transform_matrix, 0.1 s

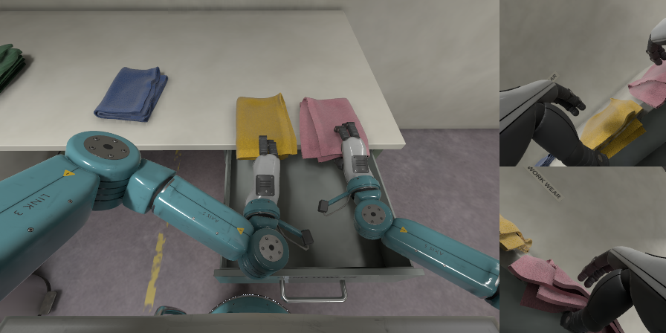R 543 -233 812, 82 0 -58, 58 0 82, 55, tips 15 11 124, 21 81 125, 4 80 125. L 459 -38 846, 74 -1 -67, -67 1 -74, 76, tips 15 -1 124, 21 -92 125, 4 -93 125. Base. Head 0 57. Camera 160 0 1293, 54 0 -84, 0 -100 0
right matrix: 0.004 0.579 0.815 0.543 1.000 -0.002 -0.003 -0.233 0.000 0.815 -0.579 0.812; gripper: 0.055; thumb: 0.015 0.011 0.124; index: 0.021 0.081 0.125; middle: 0.004 0.080 0.125
left matrix: -0.012 -0.671 0.741 0.459 -1.000 0.011 -0.006 -0.038 -0.004 -0.741 -0.671 0.846; gripper: 0.076; thumb: 0.015 -0.001 0.124; index: 0.021 -0.092 0.125; middle: 0.004 -0.093 0.125
base: 0.000 0.000 0.000
head: 0.000 0.998

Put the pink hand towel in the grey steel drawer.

right matrix: 0.004 0.586 0.810 0.541 1.000 -0.002 -0.003 -0.233 0.000 0.810 -0.586 0.815; gripper: 0.047; thumb: 0.015 0.016 0.124; index: 0.021 0.077 0.125; middle: 0.004 0.078 0.125
left index: 0.021 -0.092 0.126; middle: 0.004 -0.092 0.125
